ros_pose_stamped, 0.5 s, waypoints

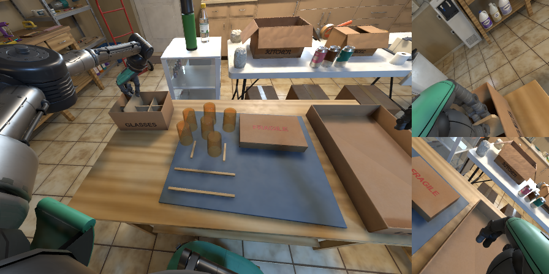R 502 -326 205, 0 0 -100, 93 37 0, 60, tips 15 9 124, 23 84 125, 7 85 125, -10 40 66, -21 39 60. L 590 547 113, 2 3 -100, 36 -93 -2, 1, tips 14 -39 125, 24 -54 126, 6 -56 125, -10 -42 60, -22 -41 55. Base. Head 20 40. Camera 151 29 474, 60 26 -75, 34 -94 -6
right_pose: {position: {x: 0.5018, y: -0.3261, z: 0.2046}, orientation: {x: -0.560, y: -0.828, z: 0.001, w: 0.002}}
right_gripper: {position: 0.0599}
right_thumb: {thumb_x: 0.0150, thumb_y: 0.0094, thumb_z: 0.1243}
right_index: {index_x: 0.0233, index_y: 0.0840, index_z: 0.1251}
right_middle: {middle_x: 0.0065, middle_y: 0.0845, middle_z: 0.1255}
right_ring: {ring_x: -0.0098, ring_y: 0.0403, ring_z: 0.0661}
right_little: {little_x: -0.0214, little_y: 0.0391, little_z: 0.0598}
left_pose: {position: {x: 0.5896, y: 0.5474, z: 0.1130}, orientation: {x: -0.983, y: -0.182, z: -0.013, w: 0.013}}
left_gripper: {position: 0.0013}
left_thumb: {thumb_x: 0.0138, thumb_y: -0.0390, thumb_z: 0.1248}
left_index: {index_x: 0.0240, index_y: -0.0544, index_z: 0.1258}
left_middle: {middle_x: 0.0065, middle_y: -0.0561, middle_z: 0.1252}
left_ring: {ring_x: -0.0104, ring_y: -0.0417, ring_z: 0.0600}
left_little: {little_x: -0.0216, little_y: -0.0407, little_z: 0.0549}
base: {forward: 0.0000, left: 0.0000, turn_left: 0.000}
head: {pan: 0.348, tilt: 0.698}

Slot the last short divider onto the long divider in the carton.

right_pose: {position: {x: 0.5017, y: -0.3261, z: 0.2049}, orientation: {x: -0.560, y: -0.828, z: 0.000, w: 0.002}}
right_gripper: {position: 0.0602}
right_thumb: {thumb_x: 0.0148, thumb_y: 0.0092, thumb_z: 0.1243}
right_index: {index_x: 0.0234, index_y: 0.0838, index_z: 0.1251}
right_middle: {middle_x: 0.0066, middle_y: 0.0845, middle_z: 0.1255}
right_ring: {ring_x: -0.0097, ring_y: 0.0404, ring_z: 0.0666}
right_little: {little_x: -0.0210, little_y: 0.0393, little_z: 0.0603}
left_pose: {position: {x: 0.5901, y: 0.5476, z: 0.1007}, orientation: {x: -0.983, y: -0.183, z: -0.013, w: 0.013}}
left_gripper: {position: 0.0000}
left_thumb: {thumb_x: 0.0144, thumb_y: -0.0457, thumb_z: 0.1229}
left_index: {index_x: 0.0237, index_y: -0.0512, index_z: 0.1251}
left_middle: {middle_x: 0.0062, middle_y: -0.0525, middle_z: 0.1236}
left_ring: {ring_x: -0.0106, ring_y: -0.0419, ring_z: 0.0598}
left_little: {little_x: -0.0212, little_y: -0.0406, little_z: 0.0548}
